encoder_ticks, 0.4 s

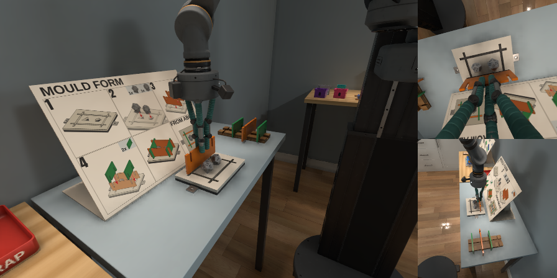R joints 43 19 56 92 -12 37 -10, 357 -473 76, -3 -1 -100, 86 51 -3, 11. Torso joints 865. Camera 768 -179 307, -77 -51 -39, -54 84 -3
2541,2265,2691,3098,1909,2466,1935,11,865

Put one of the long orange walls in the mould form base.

2543,2266,2697,3094,1909,2463,1933,1,865
